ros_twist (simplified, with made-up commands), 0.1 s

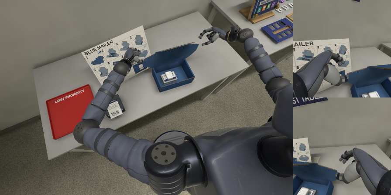R 686 -230 230, 10 71 -70, 99 -2 11, 40, tips 15 19 125, 24 74 125, 7 74 125, -10 40 66, -22 39 59. L 647 186 230, 23 -68 -70, -97 -22 -10, 40, tips 15 -20 125, 23 -74 126, 6 -74 125, -10 -40 66, -21 -39 60. Base. Camera 116 264 880, 37 -8 -92, -22 -98 -1

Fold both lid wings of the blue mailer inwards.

right_twist: {linear: {x: -0.052, y: 0.095, z: -0.095}, angular: {x: 0.04, y: -0.29, z: 0.00}}
right_gripper: {position: 0.031}
right_thumb: {thumb_x: 0.000, thumb_y: 0.025, thumb_z: 0.000}
right_index: {index_x: 0.000, index_y: -0.024, index_z: 0.000}
right_middle: {middle_x: 0.000, middle_y: -0.020, middle_z: 0.000}
right_ring: {ring_x: 0.000, ring_y: 0.000, ring_z: 0.000}
right_little: {little_x: 0.000, little_y: 0.000, little_z: 0.000}
left_twist: {linear: {x: -0.041, y: -0.102, z: -0.094}, angular: {x: 0.02, y: -0.35, z: 0.00}}
left_gripper: {position: 0.029}
left_thumb: {thumb_x: -0.001, thumb_y: -0.032, thumb_z: 0.000}
left_index: {index_x: 0.000, index_y: 0.031, index_z: 0.000}
left_middle: {middle_x: 0.000, middle_y: 0.025, middle_z: 0.000}
left_ring: {ring_x: 0.000, ring_y: 0.000, ring_z: 0.000}
left_little: {little_x: 0.000, little_y: 0.000, little_z: 0.000}
cmd_vel: {linear: {x: 0.000, y: 0.000}, angular: {z: 0.00}}
